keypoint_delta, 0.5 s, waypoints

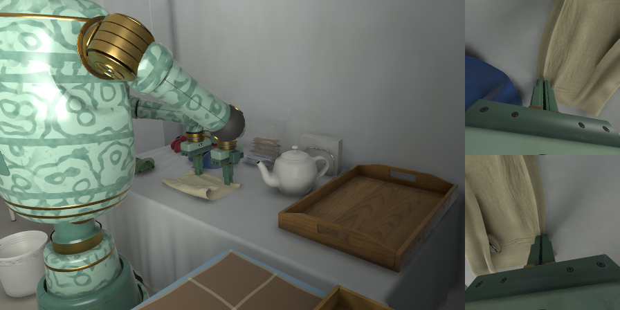R -36 482 1187, 0 100 1, 69 0 72, 2. L -146 482 1292, 2 100 0, -69 1 -72, 2. Base. Camera 495, -1 31 95, 100 5 0

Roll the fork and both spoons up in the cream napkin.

R499502500504501500498501493 L500502499500501503494501496 B500500500
